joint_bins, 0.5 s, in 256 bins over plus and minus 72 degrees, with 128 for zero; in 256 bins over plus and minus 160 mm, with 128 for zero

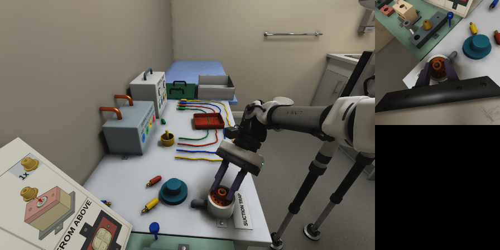R joints -45 112 103 142 121 97 -133, 652 -22 67, 60 41 -69, 56 -83 0, 33. Torso joints 583. Camera 805 233 438, -20 -83 -52, -97 24 -1

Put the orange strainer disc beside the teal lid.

127 129 126 128 127 128 129 39 128
